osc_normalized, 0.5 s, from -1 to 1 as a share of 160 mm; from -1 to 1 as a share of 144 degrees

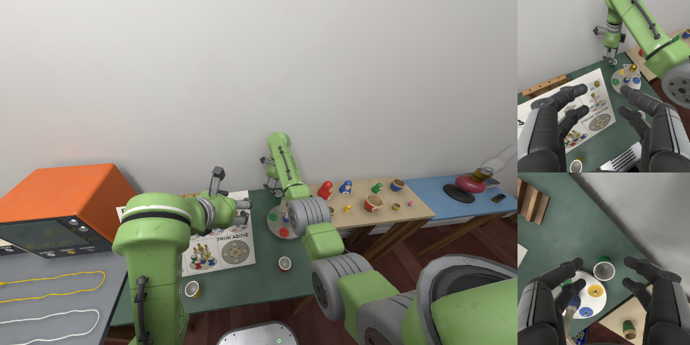R 658 -180 894, 0 0 -100, 68 -73 0, 58, tips 18 -37 146, 18 37 146, -18 37 146, -18 -37 146. L 401 11 1140, 61 -35 -71, -50 -87 -1, 46, tips 18 31 146, 18 -32 146, -18 -31 147, -18 31 146. Base. Camera 114 -13 1522, 72 -11 -69, -16 -99 0

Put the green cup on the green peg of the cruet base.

[0.003, -0.006, -0.236, 0.000, 0.000, 0.000, 0.09, 0.000, 0.000, 0.000, 0.000, 0.000, 0.000, 0.000, 0.000, 0.000, 0.000, 0.000, 0.000, 0.002, -0.001, -0.001, 0.000, 0.000, 0.000, 0.27, 0.000, 0.000, 0.000, 0.000, 0.000, 0.000, 0.000, 0.000, 0.000, 0.000, 0.000, 0.000, 0.000, 0.000, 0.000]
